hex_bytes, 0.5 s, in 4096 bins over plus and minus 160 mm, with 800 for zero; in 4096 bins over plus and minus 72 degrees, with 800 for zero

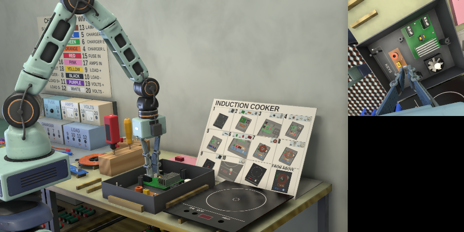R -105 522 1577, 0 100 0, 82 0 58, 11. Base. Camera 613, -1 21 98, 100 7 0

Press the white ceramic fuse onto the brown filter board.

6EB6FFA3F800803704FFF800800800
